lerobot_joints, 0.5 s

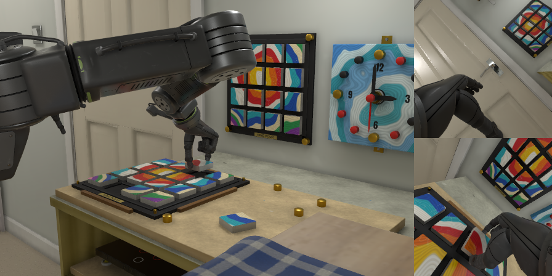R joints 102 30 -115 103 57 -62 87, 566 -80 63, 0 0 -100, 100 0 0, 31, tips 12 9 104, 12 66 105, 5 38 53, -9 35 47, -18 35 42. L joints -21 53 22 128 21 -32 37, 500 380 130, 71 0 -71, -71 0 -71, 81, tips 13 10 103, 18 -89 104, 3 -90 105, -11 -90 102, -24 -88 86. Torso joints 630. Base. Camera -187 -801 344, 72 66 -21, 68 -74 -1
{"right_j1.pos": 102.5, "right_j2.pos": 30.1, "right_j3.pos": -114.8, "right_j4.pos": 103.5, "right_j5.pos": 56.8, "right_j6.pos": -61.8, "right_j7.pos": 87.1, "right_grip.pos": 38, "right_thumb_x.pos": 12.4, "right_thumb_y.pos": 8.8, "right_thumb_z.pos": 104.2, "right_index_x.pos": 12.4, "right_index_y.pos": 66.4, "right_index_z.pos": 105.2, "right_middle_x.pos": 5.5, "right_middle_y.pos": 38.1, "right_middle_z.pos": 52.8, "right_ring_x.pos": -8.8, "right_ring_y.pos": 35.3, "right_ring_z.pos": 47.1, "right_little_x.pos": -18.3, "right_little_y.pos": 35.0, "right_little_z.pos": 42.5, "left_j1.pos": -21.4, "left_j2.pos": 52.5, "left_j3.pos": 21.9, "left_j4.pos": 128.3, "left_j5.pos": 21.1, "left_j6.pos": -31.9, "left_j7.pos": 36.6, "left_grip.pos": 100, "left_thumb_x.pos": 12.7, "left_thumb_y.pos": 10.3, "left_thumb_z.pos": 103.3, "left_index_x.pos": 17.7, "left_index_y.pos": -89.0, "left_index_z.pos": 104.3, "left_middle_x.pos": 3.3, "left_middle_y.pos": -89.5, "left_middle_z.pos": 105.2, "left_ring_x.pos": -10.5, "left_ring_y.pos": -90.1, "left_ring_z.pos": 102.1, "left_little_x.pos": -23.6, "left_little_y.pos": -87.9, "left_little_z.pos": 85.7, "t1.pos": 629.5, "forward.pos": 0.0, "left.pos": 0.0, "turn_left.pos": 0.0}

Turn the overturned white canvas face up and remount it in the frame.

{"right_j1.pos": 100.9, "right_j2.pos": 29.8, "right_j3.pos": -115.2, "right_j4.pos": 102.7, "right_j5.pos": 55.1, "right_j6.pos": -61.1, "right_j7.pos": 87.8, "right_grip.pos": 19, "right_thumb_x.pos": 12.8, "right_thumb_y.pos": 21.7, "right_thumb_z.pos": 102.7, "right_index_x.pos": 13.6, "right_index_y.pos": 53.7, "right_index_z.pos": 103.6, "right_middle_x.pos": 5.5, "right_middle_y.pos": 38.1, "right_middle_z.pos": 52.7, "right_ring_x.pos": -9.0, "right_ring_y.pos": 35.5, "right_ring_z.pos": 46.9, "right_little_x.pos": -18.0, "right_little_y.pos": 35.0, "right_little_z.pos": 42.4, "left_j1.pos": -21.4, "left_j2.pos": 52.6, "left_j3.pos": 21.9, "left_j4.pos": 128.3, "left_j5.pos": 21.1, "left_j6.pos": -31.9, "left_j7.pos": 36.6, "left_grip.pos": 100, "left_thumb_x.pos": 12.7, "left_thumb_y.pos": 10.3, "left_thumb_z.pos": 103.3, "left_index_x.pos": 17.7, "left_index_y.pos": -89.0, "left_index_z.pos": 104.2, "left_middle_x.pos": 3.3, "left_middle_y.pos": -89.5, "left_middle_z.pos": 105.2, "left_ring_x.pos": -10.5, "left_ring_y.pos": -90.1, "left_ring_z.pos": 102.1, "left_little_x.pos": -23.6, "left_little_y.pos": -87.9, "left_little_z.pos": 85.7, "t1.pos": 629.5, "forward.pos": 0.0, "left.pos": 0.0, "turn_left.pos": 0.0}
